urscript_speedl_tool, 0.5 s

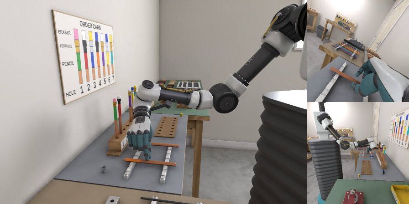R -22 339 583, 13 91 -39, -17 -37 -91, 8, tips 15 30 124, 16 63 125, 6 43 74, -10 40 66, -21 39 59. Base. Camera 1254, 0 26 97, 100 1 0

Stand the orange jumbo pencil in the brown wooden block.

speedl(in_tool([-0.005, 0.001, 0.026, 0.00, 0.00, 0.00]), a=5)
rq_move(255)
set_thumb([0.001, 0.014, -0.001])
set_index([0.002, -0.019, 0.000])
set_middle([0.000, 0.000, 0.000])
set_ring([0.000, 0.000, 0.000])
set_little([0.000, 0.000, 0.000])
set_base([0.000, 0.000, 0.000])
